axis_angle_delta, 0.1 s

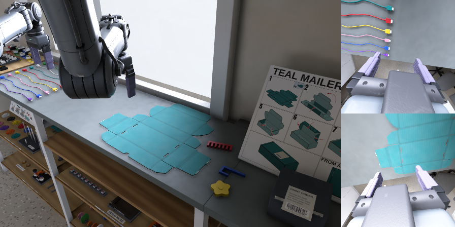R 386 71 161, 0 0 -100, 0 -100 0, 94. L 353 518 164, 0 0 -100, 0 -100 0, 94. Base. Camera -153 -593 565, 66 54 -52, 63 -78 -2

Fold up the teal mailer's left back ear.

right position: 0.0 0.0 -1.2
left position: 0.0 0.0 -1.2
base: 0.0 0.0 0.0
